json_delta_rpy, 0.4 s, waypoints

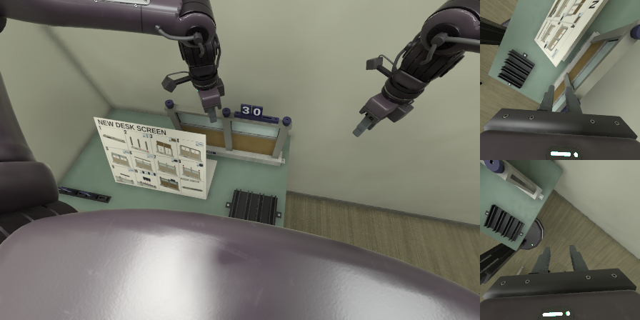R 508 -271 358, 0 -1 -100, 65 -76 0, 38. L 493 175 335, 0 0 -100, 86 51 0, 22. Base. Camera 122 13 771, 47 9 -88, 19 -98 0

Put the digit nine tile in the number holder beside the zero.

{"right": {"position": {"x": -0.2, "y": -0.2, "z": -0.4}, "rotation": {"roll": 0.1, "pitch": 0.0, "yaw": 0.0}}, "left": {"position": {"x": -60.4, "y": 117.5, "z": -35.1}, "rotation": {"roll": 0.2, "pitch": 0.3, "yaw": 28.0}}}
